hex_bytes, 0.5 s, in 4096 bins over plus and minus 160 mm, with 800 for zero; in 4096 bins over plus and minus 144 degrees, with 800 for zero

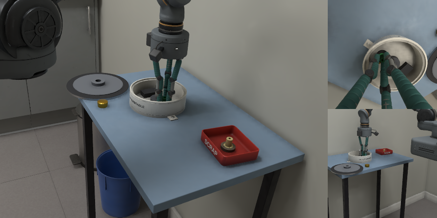R 34 438 857, 0 100 0, -95 0 -32, 15. Camera 477, 4 48 87, 100 -7 0

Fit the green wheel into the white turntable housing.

7FF7FE80E800800800CC6
